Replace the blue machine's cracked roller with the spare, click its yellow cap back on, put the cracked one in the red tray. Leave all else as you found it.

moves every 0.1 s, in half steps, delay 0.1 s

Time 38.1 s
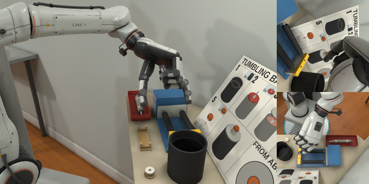C526 R521581402507576435599500511079t522498677i521634678m509562605r486557594l470555585e410526363

hold
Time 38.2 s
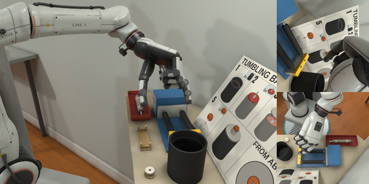C526 R521581402507576435599500511079t522498677i521634678m509562605r486557594l470555585e410526363

done
